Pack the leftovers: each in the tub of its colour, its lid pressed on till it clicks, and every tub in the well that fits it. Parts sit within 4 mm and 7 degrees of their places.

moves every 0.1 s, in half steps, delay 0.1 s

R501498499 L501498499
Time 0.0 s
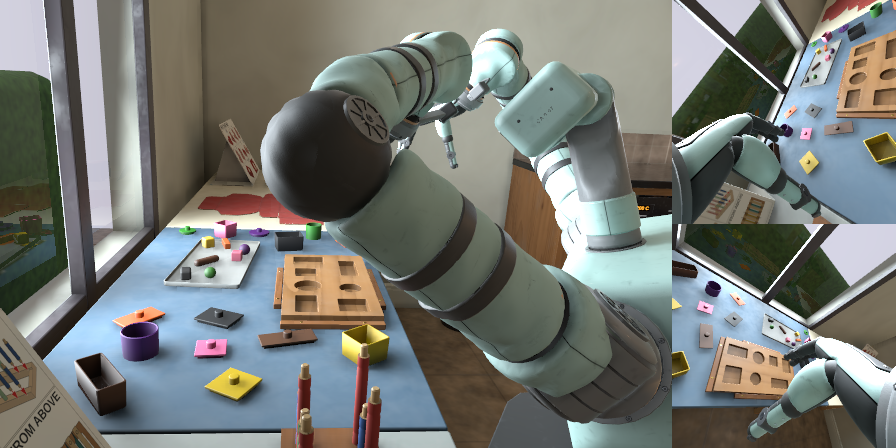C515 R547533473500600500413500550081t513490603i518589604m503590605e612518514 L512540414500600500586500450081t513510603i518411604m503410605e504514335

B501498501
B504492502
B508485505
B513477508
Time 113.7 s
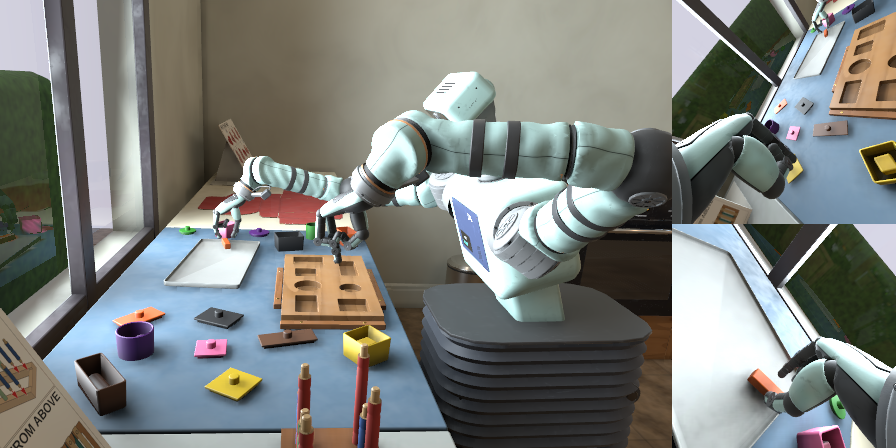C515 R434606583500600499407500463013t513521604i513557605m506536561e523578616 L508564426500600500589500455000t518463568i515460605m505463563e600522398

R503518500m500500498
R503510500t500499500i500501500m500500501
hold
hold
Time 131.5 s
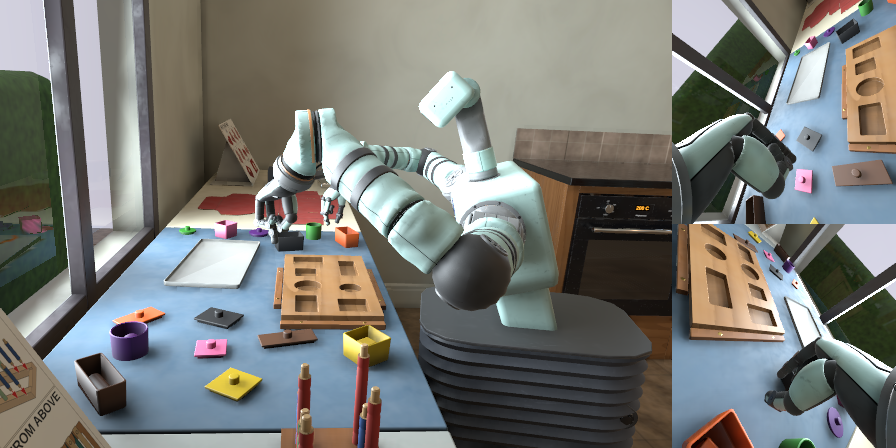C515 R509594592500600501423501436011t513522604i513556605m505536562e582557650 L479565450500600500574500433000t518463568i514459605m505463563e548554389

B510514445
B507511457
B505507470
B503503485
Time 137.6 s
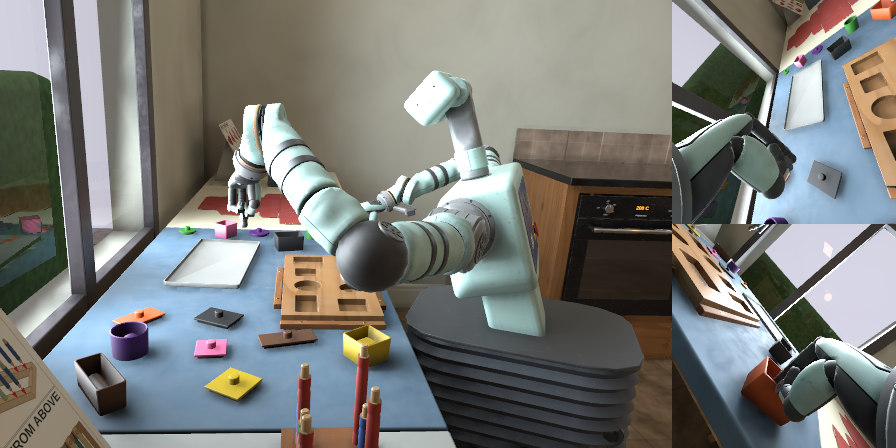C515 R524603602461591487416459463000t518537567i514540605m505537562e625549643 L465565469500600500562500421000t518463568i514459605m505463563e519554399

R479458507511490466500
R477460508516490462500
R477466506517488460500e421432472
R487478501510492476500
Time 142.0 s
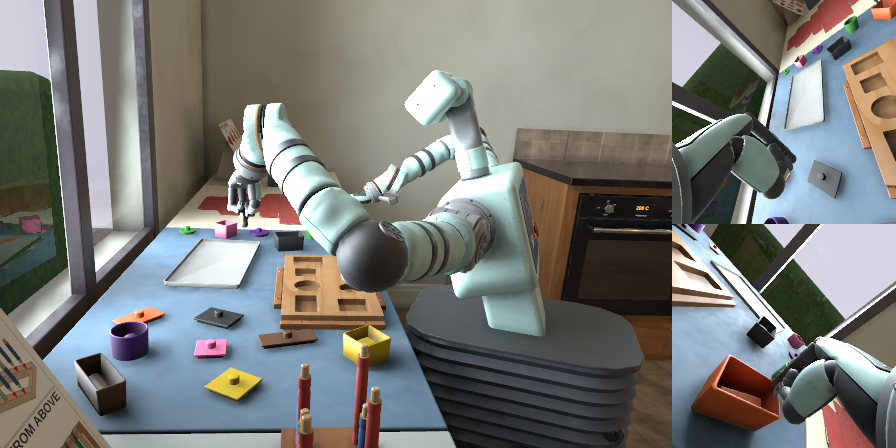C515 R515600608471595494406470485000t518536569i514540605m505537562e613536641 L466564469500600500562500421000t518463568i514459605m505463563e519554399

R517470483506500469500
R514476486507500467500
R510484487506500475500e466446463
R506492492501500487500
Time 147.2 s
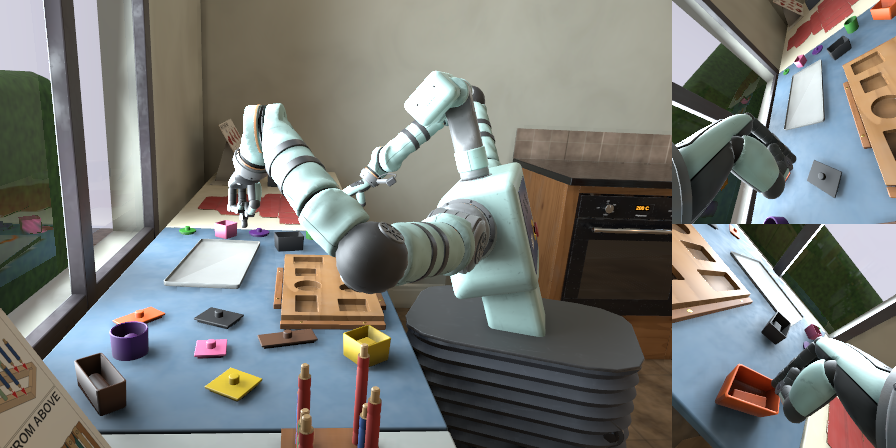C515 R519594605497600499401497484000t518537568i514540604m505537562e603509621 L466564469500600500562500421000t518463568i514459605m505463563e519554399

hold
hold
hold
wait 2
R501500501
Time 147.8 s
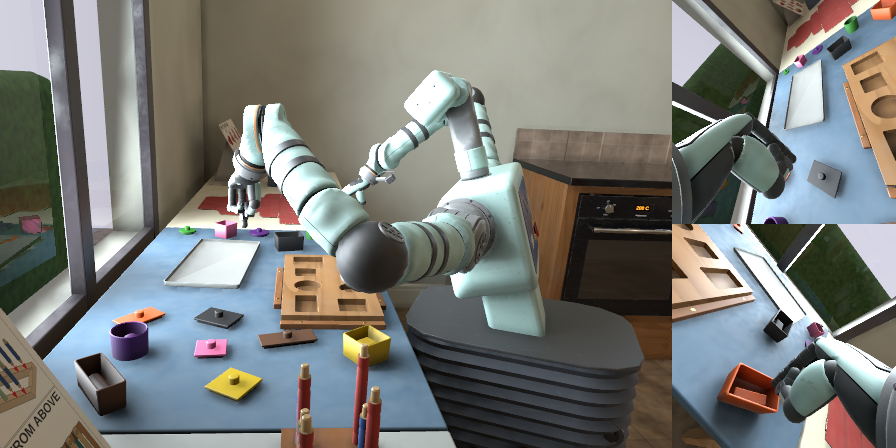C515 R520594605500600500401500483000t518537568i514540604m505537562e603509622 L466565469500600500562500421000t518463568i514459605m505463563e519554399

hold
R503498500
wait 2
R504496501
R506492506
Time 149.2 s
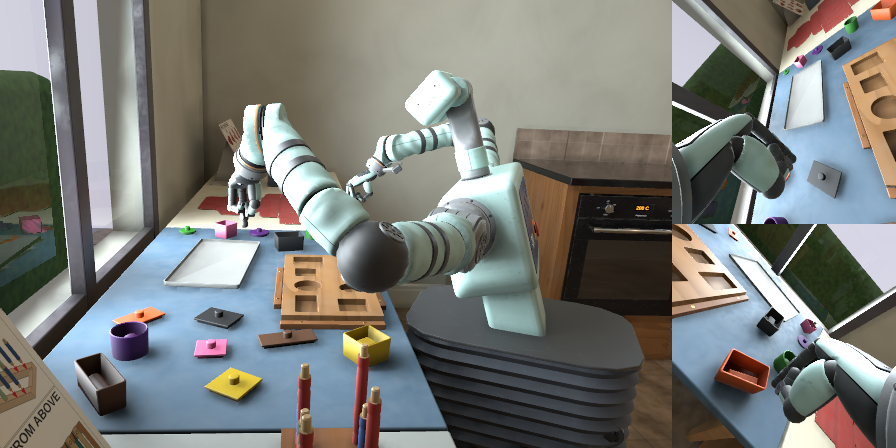C515 R525588613500600495402499483000t518537568i514540604m505537562e618535640 L466564469500600500562500421000t518463568i514459605m505463563e519554399

R499506484500480497500e463628537
R490506476504478499500e443618523
R483502469506478500500e432600511
R480500469507480501500e431582501
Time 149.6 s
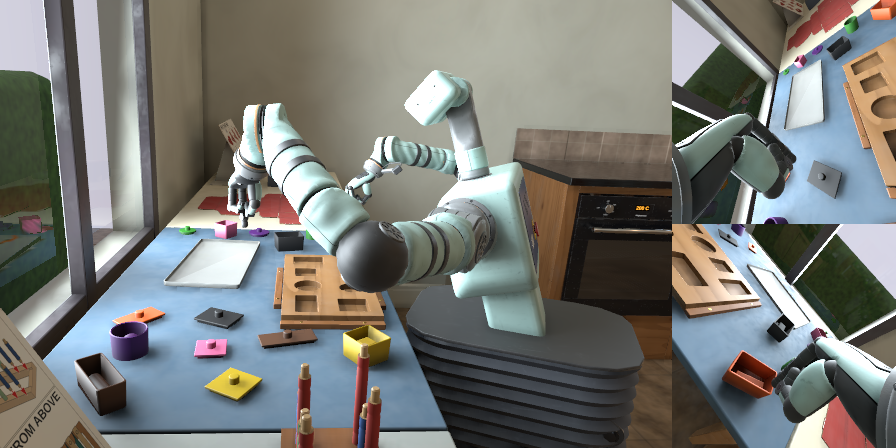C515 R524590610501600495405500469000t518537568i514540604m505537562e612562648 L466564469500600500562500421000t518463568i514459605m505463563e519554399

R482498473506484503500e439560496
R489496480504488501500e455540494
R496496490504494501500e473520496
hold
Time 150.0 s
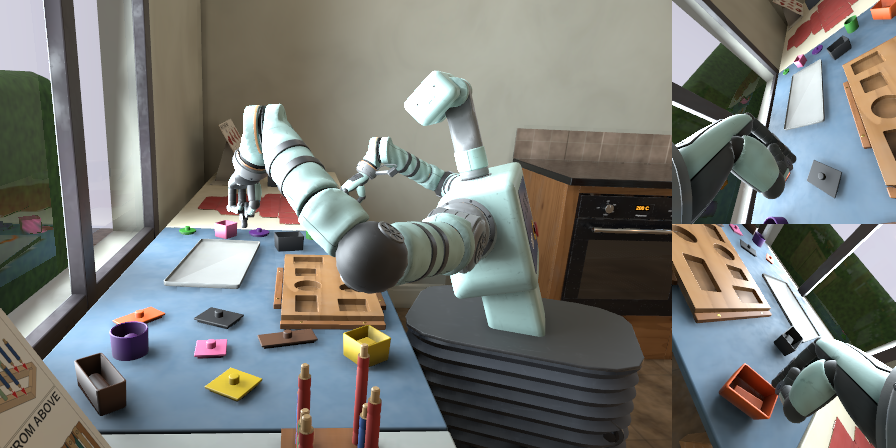C515 R520590604501600499410500457000t518537568i514540604m505537562e599576647 L465565469500600500562500421000t518463568i514459605m505463563e519554399

hold
hold
R508516500490500513500
R514534500480500525500
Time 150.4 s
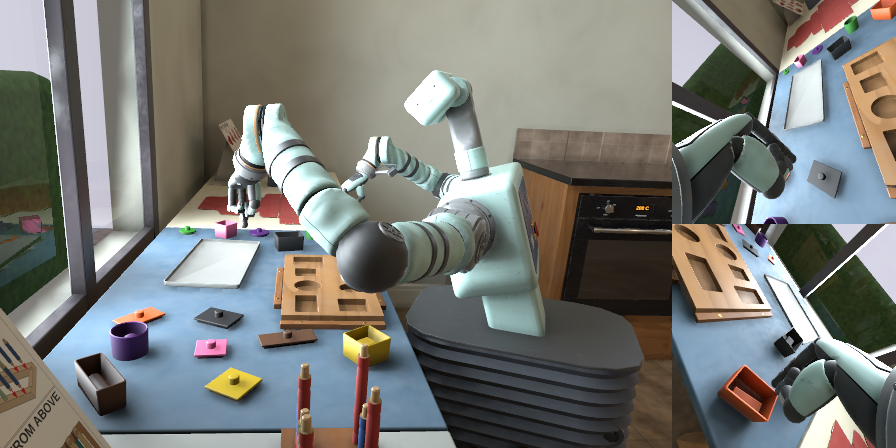C515 R520590604499600499410499457000t518537568i514540604m505537562e598576647 L465565469500600500562500421000t518463568i514459605m505463563e519554399

R518540504479500530500
R517540506483500528500
R511532503492502517500
R506522500
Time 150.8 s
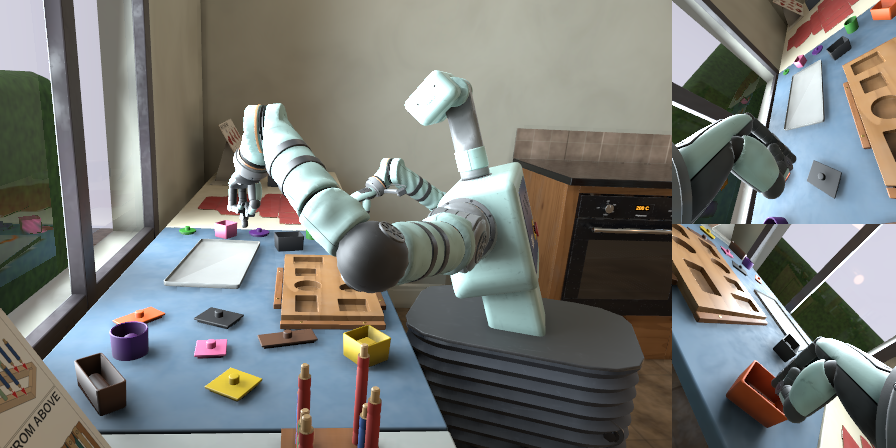C515 R522600604478596485413474459000t518537568i514540604m505537562e611597641 L466564469500600500562500421000t518463568i514459605m505463563e519554399

R501518499500500500500e500524489
R501518499
R503518500
R507518501
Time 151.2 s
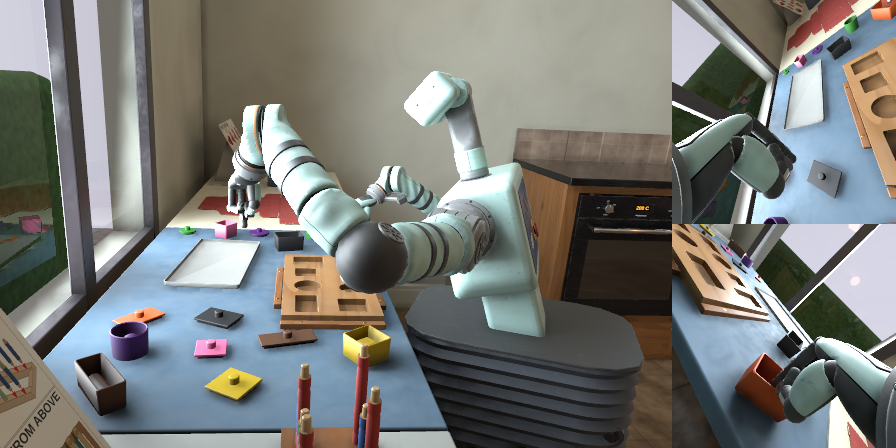C515 R522604604477596485413473459000t518537568i514540604m505537562e614603637 L465565469500600500562500421000t518463568i514459605m505463563e519554399

R507512501
R504506501
R501504501
R501502499
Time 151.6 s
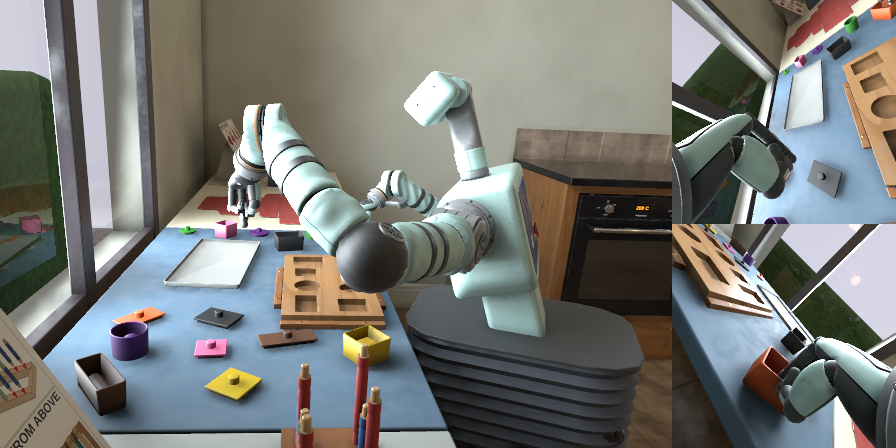C515 R523607605477596485413473459000t518537568i514540605m505537562e615605636 L466565469500600500562500421000t518463568i514459605m505463563e519554399

hold
R503500500499500501500
R501500501493500507500
R503500500487498513500
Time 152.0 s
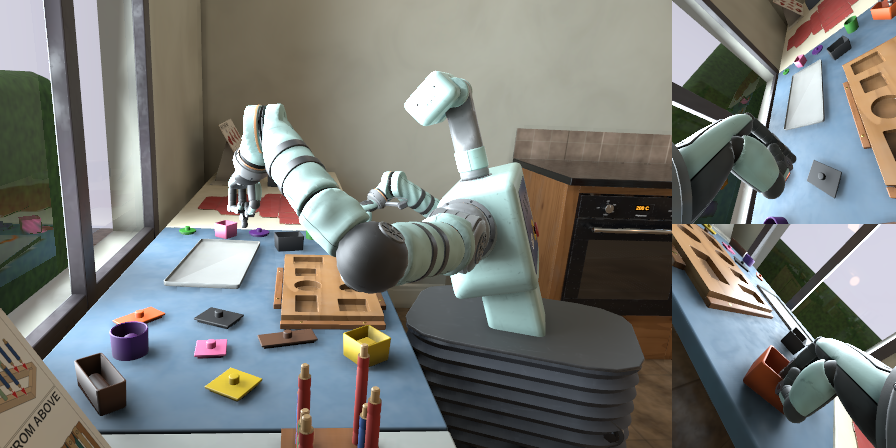C515 R523607605476596484413472460000t518537568i514540604m505537562e616606636 L466565469500600500562500421000t518463568i514459605m505463563e519554399

R503500500486498514500i500501500
R500500500484500516500
R500500500483500514500i500501500
R503500500484500516500e506540460
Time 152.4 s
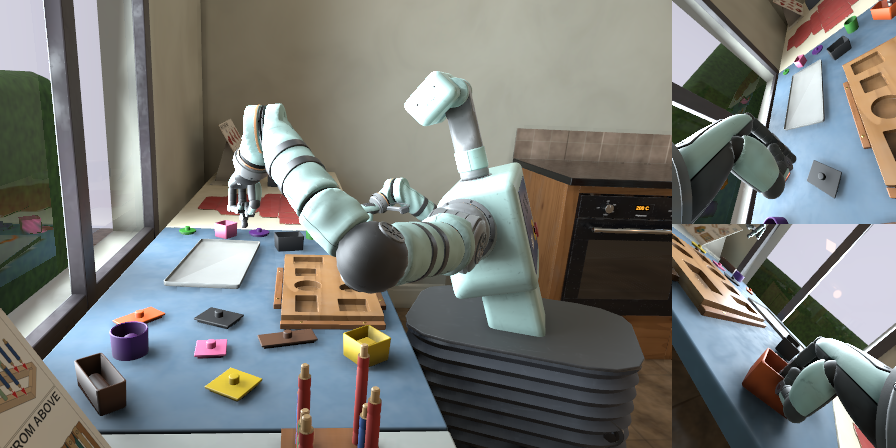C515 R523608604466590473417458463000t518537568i515540604m505537562e619613630 L466565469500600500562500421000t518463568i514459605m505463563e519554399

R503500500484500516500
R501500499486500514500
R501500499492500508500
hold
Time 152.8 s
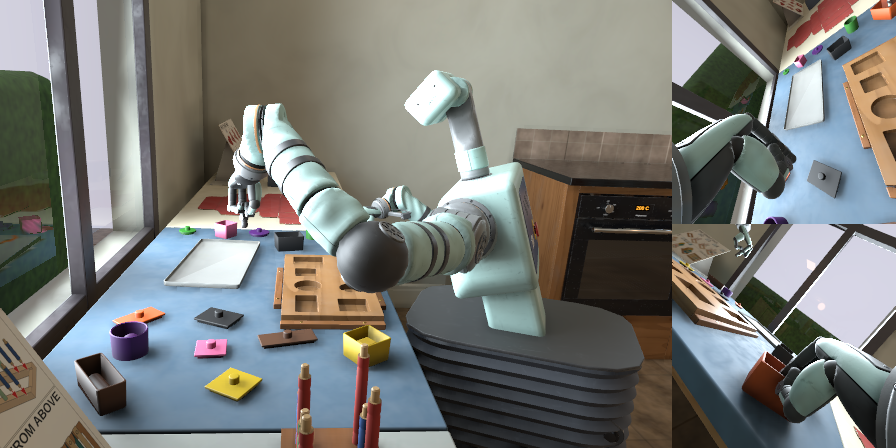C515 R522608604457582463423445468000t518537568i515540604m505537562e620621622 L466565469500600500562500421000t518463568i514459605m505463563e519554399

R500494500
R500486500
R499472499507498490500i500498500
R496462499517498480500
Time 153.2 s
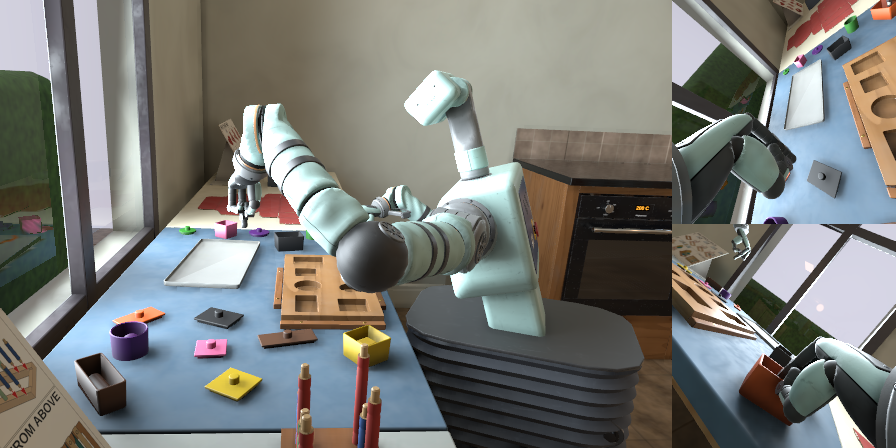C515 R522606604458583464422446468000t518537568i515540604m505537562e620621622 L466565469500600500562500421000t518463568i514459605m505463563e519554399

R493464499520500477500
R493472499520500477500i500501500
R493474499521500476500
R493476499521500476500e458424545
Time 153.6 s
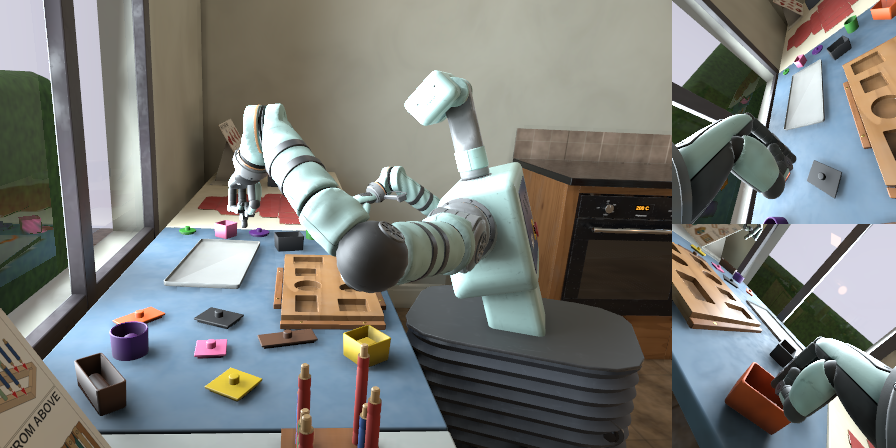C515 R521600604474594477414466460000t518537568i515539604m505537562e614605636 L466565469500600500562500421000t518463568i514459605m505463563e519554399

R493476499520500477500i500499500
R493476499520500477500
R493476499520500477500i500499500
R496478499518500479500i500501500
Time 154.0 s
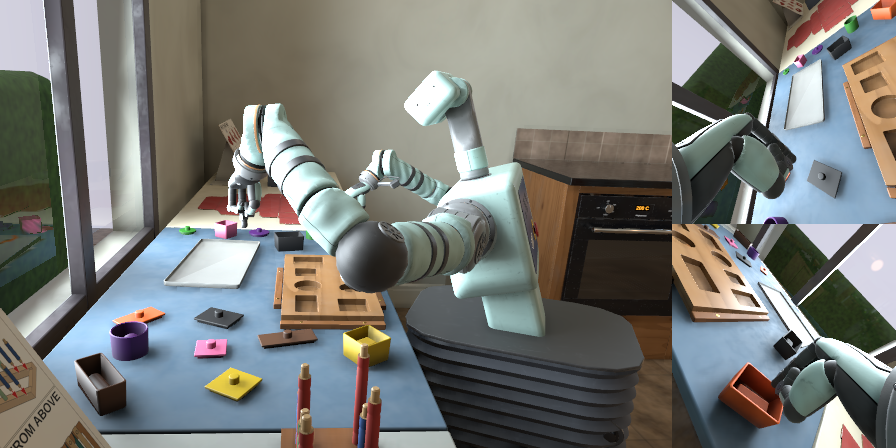C515 R519596604492599493410490457000t518537568i515539604m505537562e605587645 L466565469500600500562500421000t518463568i514459605m505463563e519554399

R497484500510500487500
R500492500503500497500
Ri500501501
hold
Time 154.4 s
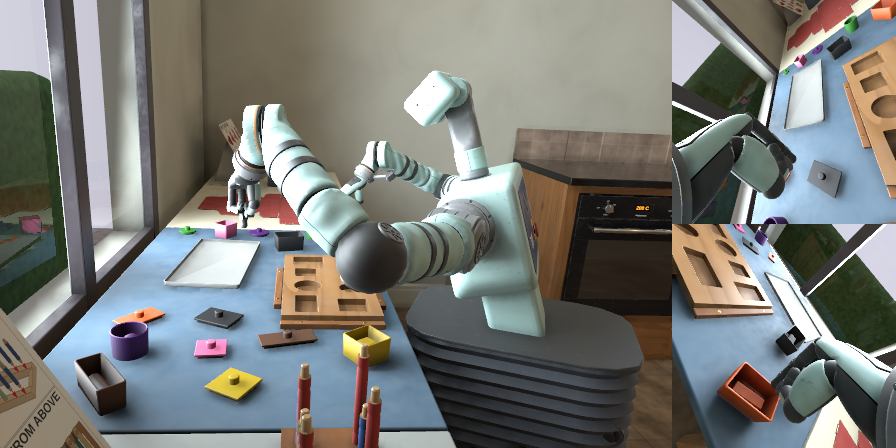C515 R519593604500600500410500457000t518537568i515538604m505537562e599577647 L465565469500600500562500421000t518463568i514459605m505463563e519554399

R503496500500500500500
R503488500i500501500
R501480499
R501480499
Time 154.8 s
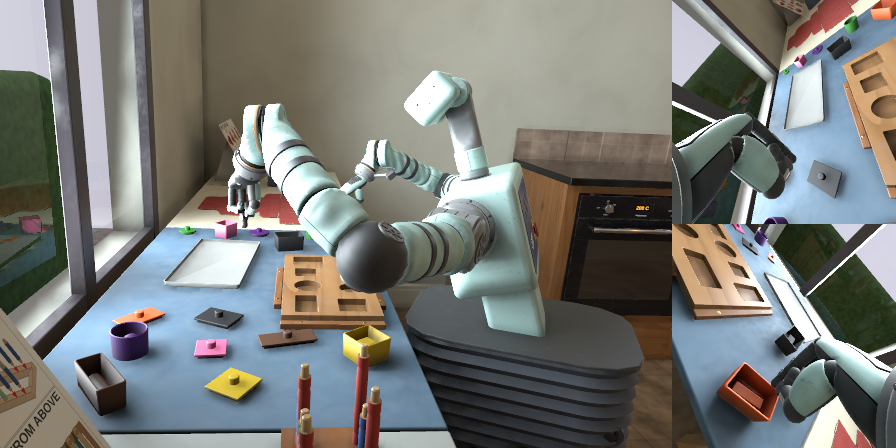C515 R519592604500600500410500457000t518537567i515539604m505537562e599576647 L466565469500600500562500421000t518463568i514459605m505463563e519554399

R503482500i500499500
hold
Ri500499500
Ri500501500
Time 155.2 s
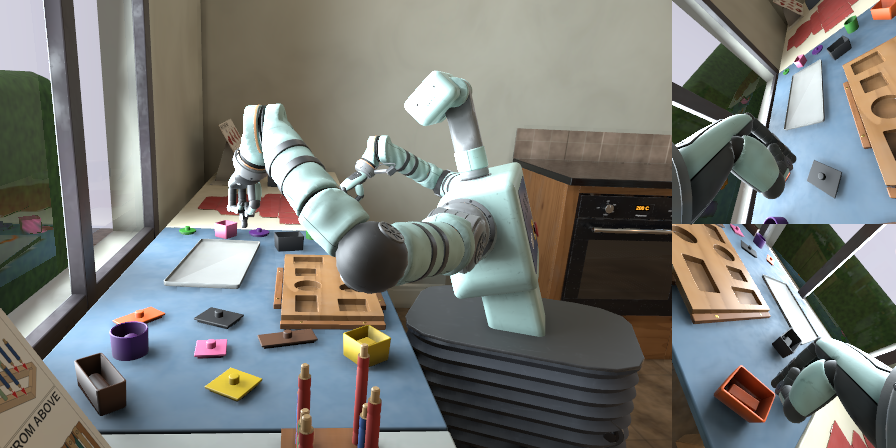C515 R519589604500600500410500457000t518537567i515539604m505537562e599574648 L466565469500600500562500421000t518463568i514459605m505463563e519554399

hold
hold
Rt500500506i499509503m500500504
Rt498494524i499521505m499504519
Rt496474536i501536503m499522536
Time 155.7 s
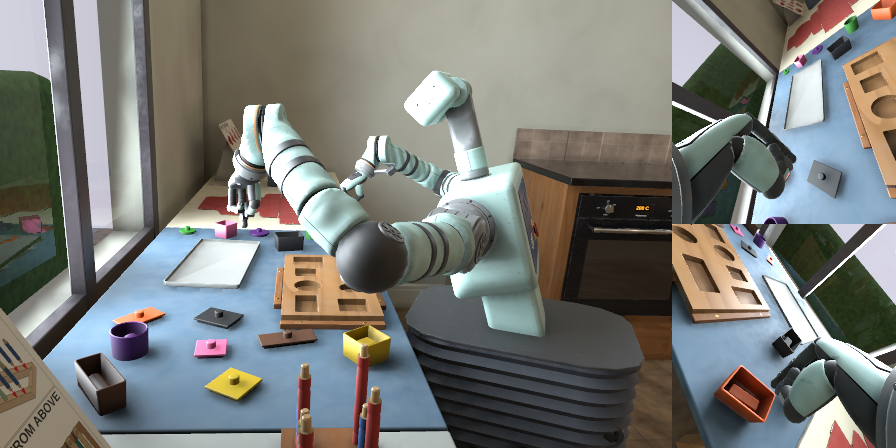C515 R519589604500600500410500457000t518537568i515539604m505536563e599574648 L466565469500600500562500421000t518463568i514459605m505463563e519554399

Rt496458529i504539499m501544537
Rt497459514m502544524
Rt499476502i502520496m501533507
Rt500489498i503513497m500517500
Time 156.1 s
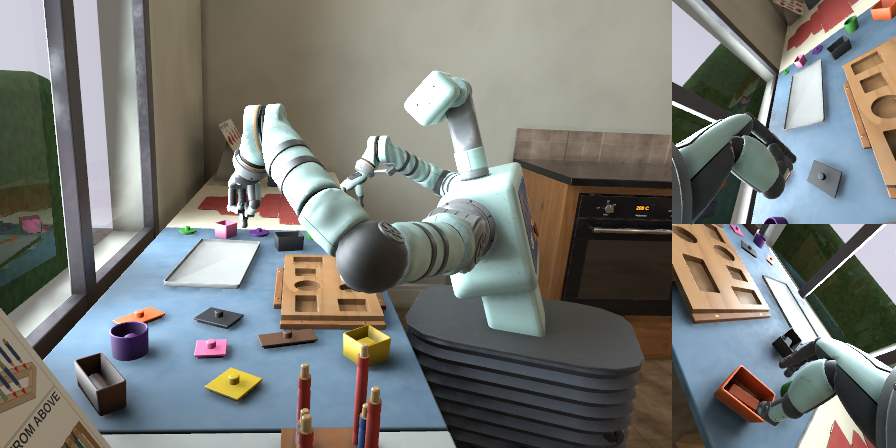C515 R519589604500600500410500457061t513501605i517577608m505573605e599574648 L466565469500600500562500421000t518463568i514459605m505463563e519554399

Rt500495498
Rt500497499
Rt499500500i501499500m500499500
R490498501t500511501i500492501m500493500
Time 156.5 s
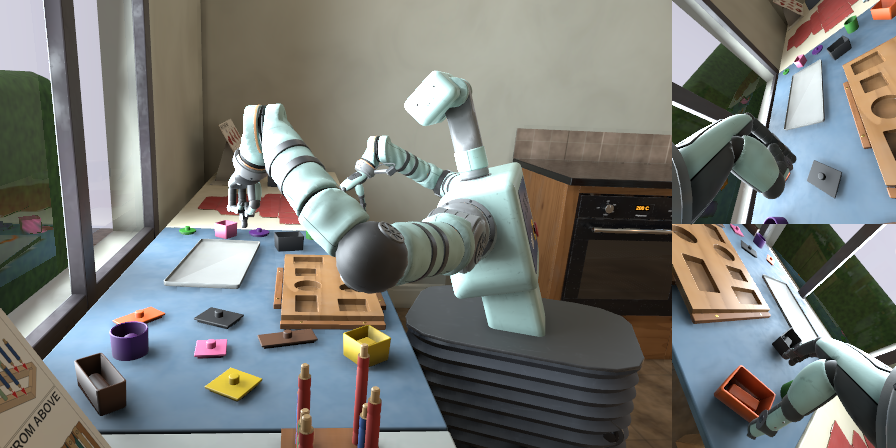C515 R519589604500600500410500457081t513490603i520589604m505589605e599574648 L466565469500600500562500421000t518463568i514459605m505463563e519554399

R472502506500498500500t500517501i500487501m500488500
R448506510500496500500i500487500m500488500e443526489
R426510514501496501500t500512500i500489500m500488500e425532482
R408512518501494501500t500513500i500489500m500488500e414530476
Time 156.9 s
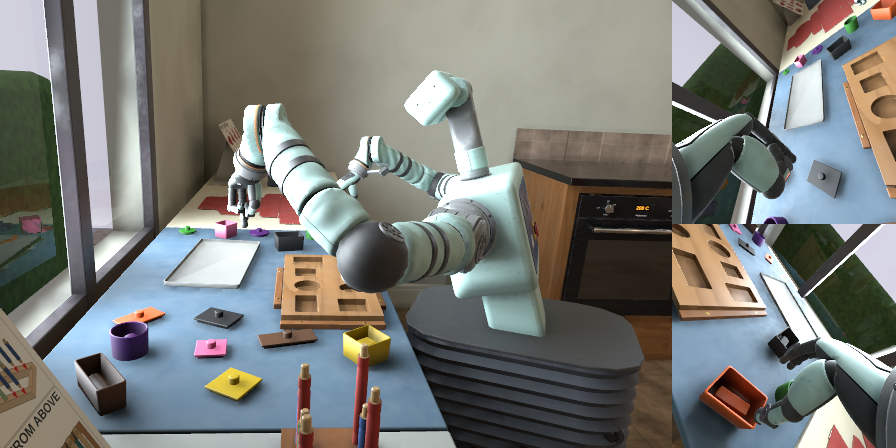C515 R512591606501600499410500456061t513504604i520576605m505579605e592577646 L466565469500600500562500421000t518463568i514459605m505463563e519554399

R394516521501494501500t500507500i500488500m500488500e402528467
R385516521501494501500t500506500i500495500m500493500e398522458
R385516521500492503500t500503500i500495500m500495500e398514449
R385516521500492503500t500501500i500499500m500499500
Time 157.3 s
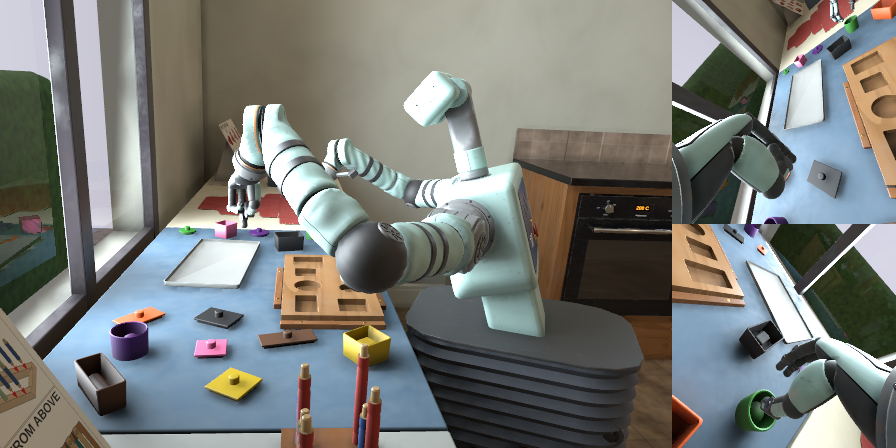C515 R489594610501600500413501451038t513514604i520564605m505565605e571582640 L465565469500600500562500422000t518463568i514459605m505463563e519554399

R387516523503494503500t500503500i500497500m500498500
R397514521503494503500t499500500i500499500m500499500
R412512517t500503500i500497500m500497500
R432510511501498504500t500501500i500500499m500499500
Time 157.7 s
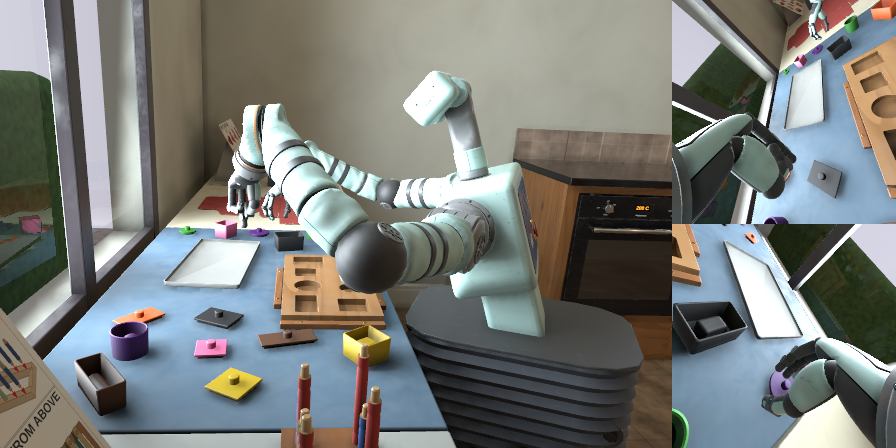C515 R464599615501600499416501446033t513517604i520562605m505563605e550579626 L465565469500600500562500422000t518463568i514459605m505463563e519554399

R452506508503496503500i500501500
R475500506t500499500i500501500
hold
hold
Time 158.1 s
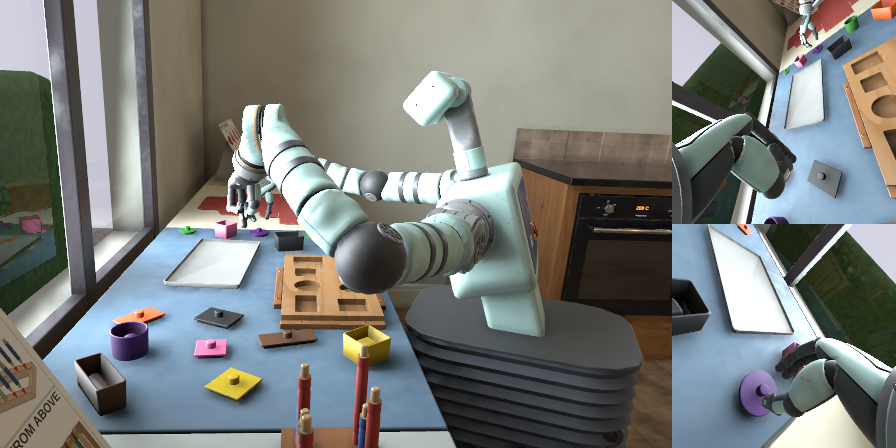C515 R452601617501600500417501444032t513518604i520562605m505562605e539571615 L465565469500600500562500422000t518463568i514459605m505463563e519554399

R504498501
hold
hold
hold
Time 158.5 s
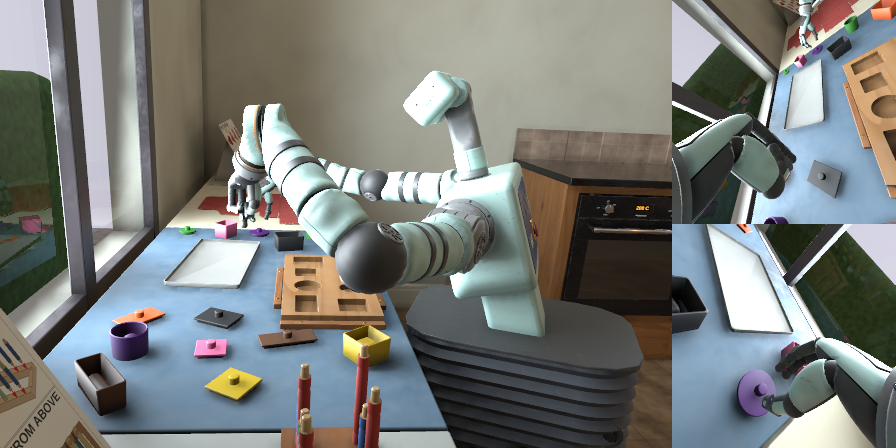C515 R452601618500600500417500444032t513517604i520561605m505562605e539571615 L465565469500600500562500421000t518463568i514459605m505463563e519554399

hold
R506494500
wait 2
R506498500t500501500m500499500
R506510500499500501500
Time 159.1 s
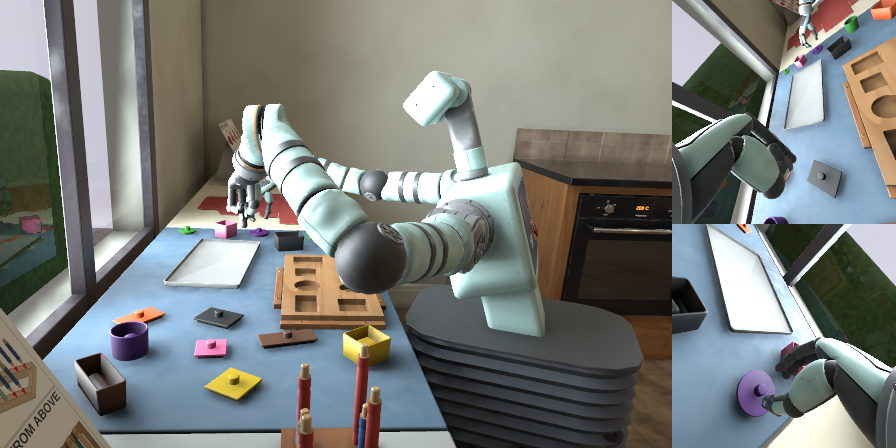C515 R452600618500600500417500444032t513517604i520561605m505562605e539571615 L465565469500600500562500421000t518463568i514459605m505463563e519554399

R506522500t501508499i500496500m500496499
R506526500t500502500i500498500m500498500
R504522499t500505499i500497499m500497499
R504520499t501514496i499493498m500493498
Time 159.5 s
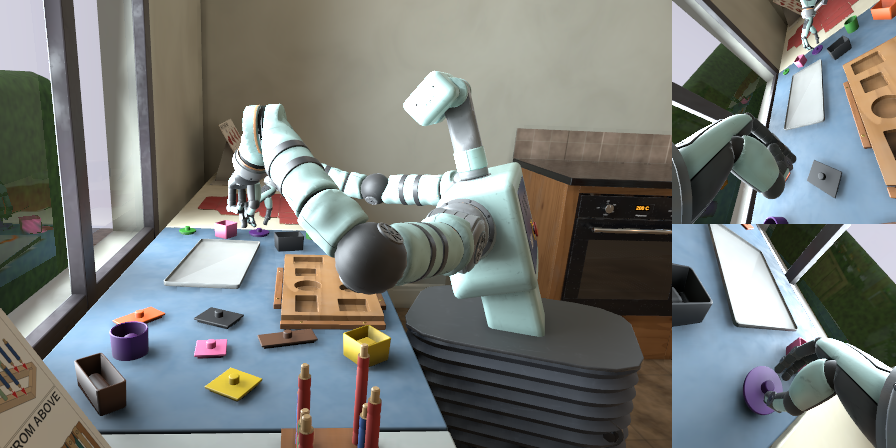C515 R452606618500600500417500444026t513521604i520559605m505559605e540574616 L465565469500600500562500421000t518463568i514459605m505463563e519554399

R504518499t500501500i500499500m500499500
R504510499t500506499i500497500m500497500
Rt499493502i500503501m500503501
R506496500i500502501m500502501
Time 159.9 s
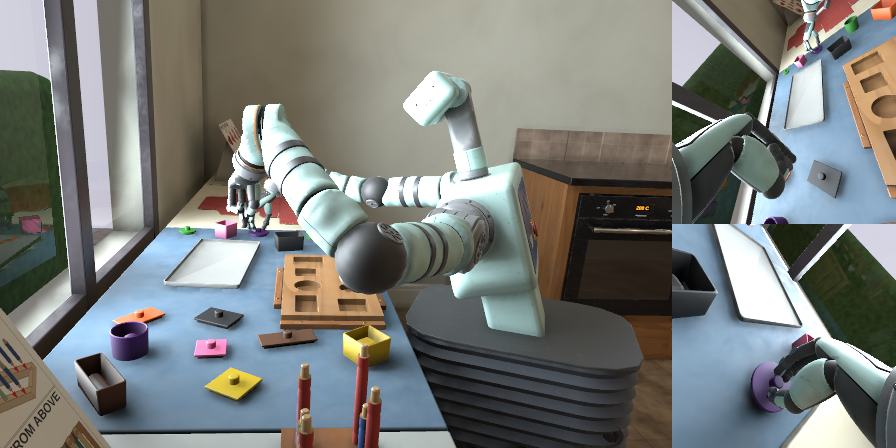C515 R452609617500600500417500444016t513527603i520556605m505556604e540576615 L465565469500600500562500421000t518463568i514459605m505463563e519554399

Rt500498502i500500501m500499501
Rt500503500i500496500m500496500
Rt500505500i500495500m500495500
Ri500498500m500499500
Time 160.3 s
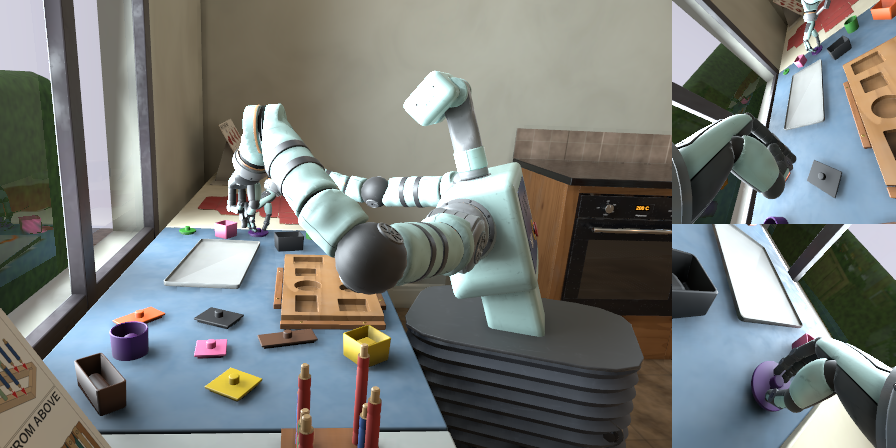C515 R452609617500600500417500444017t513525604i520555605m505554605e540576615 L465565469500600500562500421000t518463568i514459605m505463563e519554399

Rt501511497i500495499m500496499
Rt500501500i500498500m500498500
Rt500504499i500496499m500497499
Rt501510497i499493498m500494498
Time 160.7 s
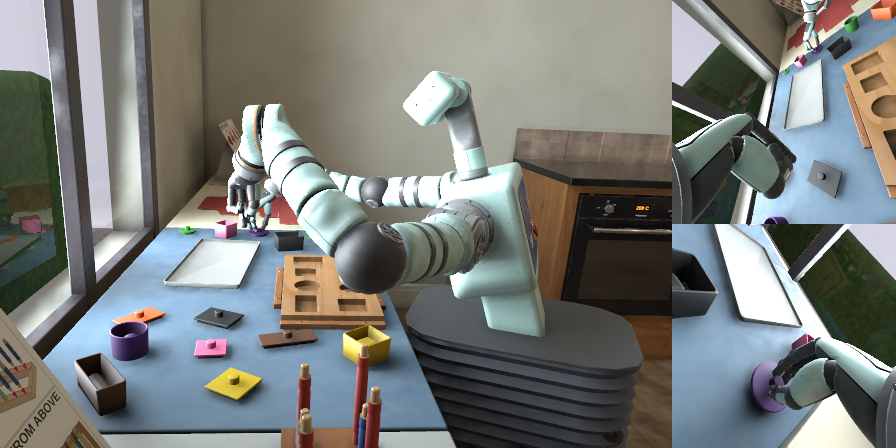C515 R452609617500600500417500444011t513529604i520552605m505552605e540576615 L465565469500600500562500421000t518463568i514459605m505463563e519554399

Rt501513496
Rt501510496
Rt501507498i499496499m500497499
R504494499t500504499i499497499m500498499
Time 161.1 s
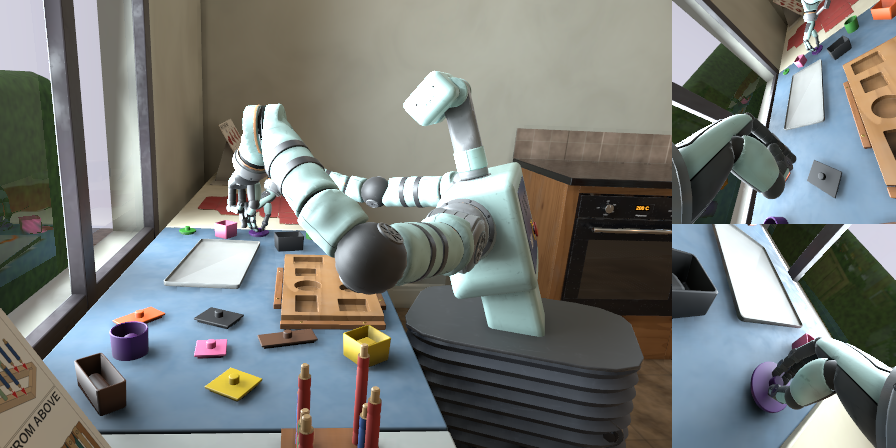C515 R452609617500600500417500444008t513530604i520551605m505551605e540576615 L465565469500600500562500421000t518463568i514459605m505463563e519554399

R503476497500502500500t500503499i499498499
R501456493500506500500t500502500m500499500
R499440482500514500500i500499500
R493436473500520500500t500502499
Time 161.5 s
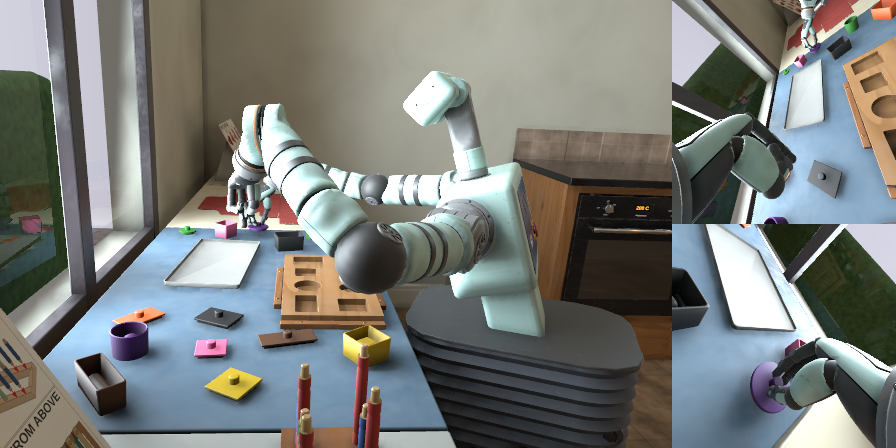C515 R451603616500600500415500447010t513528604i520551605m505551605e540575616 L465565469500600500562500421000t518463568i514459605m505463563e519554399

R493444473500520500500
R496460479499516501500m500499500
R500478489t500501500
hold
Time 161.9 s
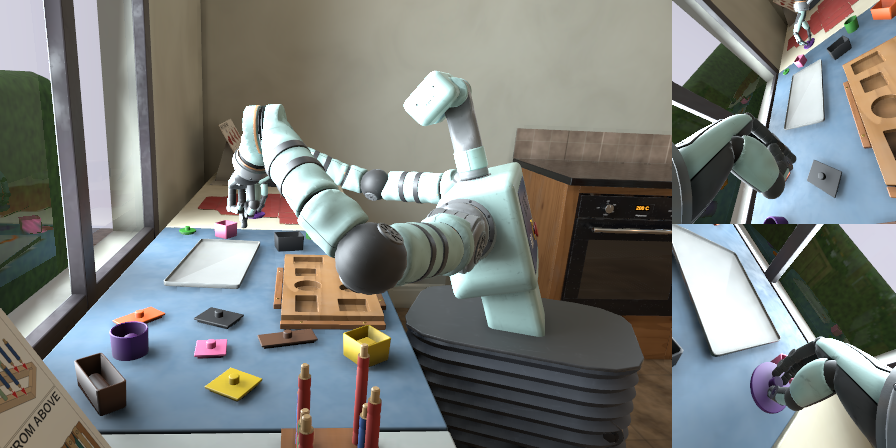C515 R449593611500600500409499459011t513528604i520552605m505552605e539571616 L465565469500600500562500421000t518463568i514459605m505463563e519554399

R503496500500500500500
Rt501502500i500499500
hold
Rm500500499
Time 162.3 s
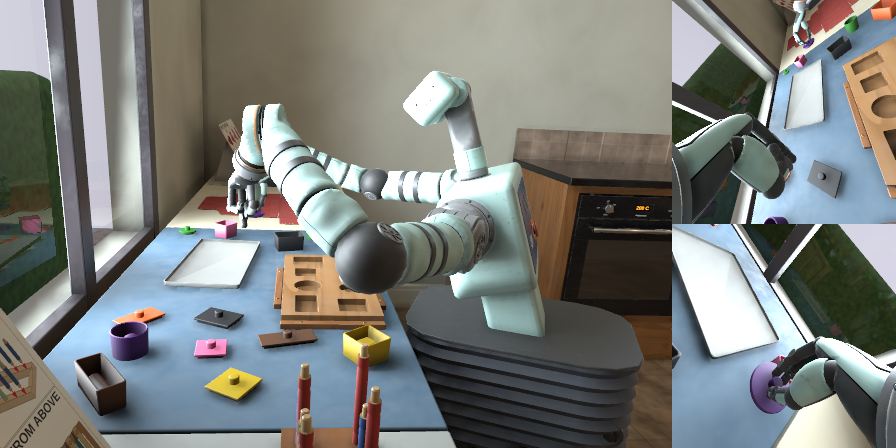C515 R449593611500600500409500459011t513528604i520552606m505551606e539571615 L465565469500600500562500421000t518463568i514459605m505463563e519554399

B500501506
B500504516
B500507527
B499509538
